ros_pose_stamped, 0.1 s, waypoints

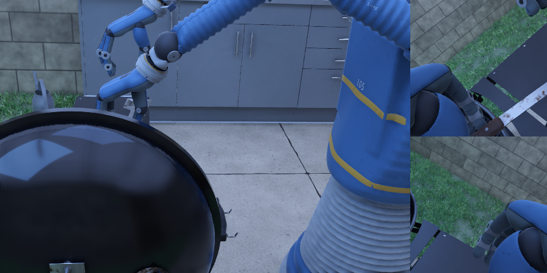R 891 -198 929, 4 8 -100, 100 0 4, 60, tips 26 32 198, 38 118 200, 7 118 200, -22 119 194. L 885 54 824, -1 -1 -100, -97 26 0, 17, tips 27 -51 198, 36 -96 199, 8 -93 199, -22 -89 193. Camera 805 1404 1469, -11 -89 -44, -99 10 5
right_pose: {position: {x: 0.8913, y: -0.1977, z: 0.9291}, orientation: {x: -0.705, y: -0.708, z: -0.041, w: 0.015}}
right_gripper: {position: 0.0603}
right_thumb: {thumb_x: 0.0264, thumb_y: 0.0315, thumb_z: 0.1978}
right_index: {index_x: 0.0375, index_y: 0.1176, index_z: 0.2001}
right_middle: {middle_x: 0.0070, middle_y: 0.1178, middle_z: 0.1996}
right_ring: {ring_x: -0.0218, ring_y: 0.1189, ring_z: 0.1940}
left_pose: {position: {x: 0.8849, y: 0.0541, z: 0.8244}, orientation: {x: 0.608, y: -0.794, z: 0.002, w: 0.006}}
left_gripper: {position: 0.0174}
left_thumb: {thumb_x: 0.0271, thumb_y: -0.0511, thumb_z: 0.1976}
left_index: {index_x: 0.0363, index_y: -0.0962, index_z: 0.1994}
left_middle: {middle_x: 0.0075, middle_y: -0.0927, middle_z: 0.1991}
left_ring: {ring_x: -0.0220, ring_y: -0.0888, ring_z: 0.1928}

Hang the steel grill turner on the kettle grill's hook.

right_pose: {position: {x: 0.8910, y: -0.1977, z: 0.9287}, orientation: {x: -0.707, y: -0.706, z: -0.042, w: 0.016}}
right_gripper: {position: 0.0600}
right_thumb: {thumb_x: 0.0266, thumb_y: 0.0316, thumb_z: 0.1978}
right_middle: {middle_x: 0.0070, middle_y: 0.1179, middle_z: 0.1995}
right_ring: {ring_x: -0.0218, ring_y: 0.1190, ring_z: 0.1939}
left_pose: {position: {x: 0.8466, y: 0.0572, z: 0.8348}, orientation: {x: 0.566, y: -0.824, z: 0.006, w: 0.010}}
left_gripper: {position: 0.0028}
left_thumb: {thumb_x: 0.0296, thumb_y: -0.0823, thumb_z: 0.1868}
left_index: {index_x: 0.0359, index_y: -0.0773, index_z: 0.1926}
left_middle: {middle_x: 0.0077, middle_y: -0.0835, middle_z: 0.1948}
left_ring: {ring_x: -0.0217, ring_y: -0.0860, ring_z: 0.1919}
